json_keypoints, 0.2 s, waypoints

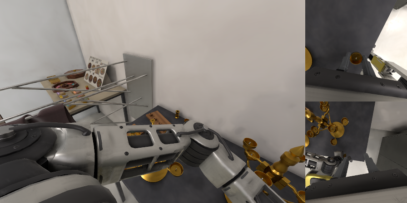R 333 -299 369, 19 7 -98, 34 -94 0, 47. L 248 -186 61, 1 -9 -100, -99 -13 0, 35. Base. Head 42 33. Camera 106 60 558, 62 56 -54, 67 -74 0
{"right": {"points": [311.0, -307.2, 486.4, 321.7, -267.1, 368.9, 344.8, -330.4, 368.7]}, "left": {"points": [246.4, -175.8, 180.6, 221.0, -189.9, 61.1, 275.0, -182.7, 61.2]}, "base": [0.0, 0.0, 0.000], "head": [0.733, 0.573]}

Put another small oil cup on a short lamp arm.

{"right": {"points": [311.1, -307.1, 486.5, 321.7, -267.1, 368.9, 344.9, -330.3, 368.8]}, "left": {"points": [249.7, -163.3, 193.6, 229.4, -177.0, 74.1, 273.5, -170.4, 74.2]}}
